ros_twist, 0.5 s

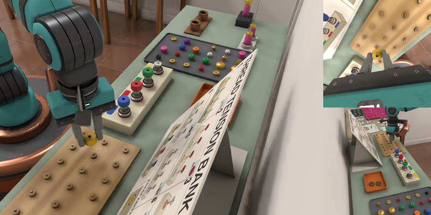R 699 -31 78, 0 0 -100, -28 -96 0, 28. Camera 1079 -226 536, -50 54 -68, 72 70 2

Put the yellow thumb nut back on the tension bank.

twist: {linear: {x: -0.071, y: 0.211, z: 0.057}, angular: {x: 0.00, y: 0.01, z: 0.35}}
gripper: {position: 0.020}
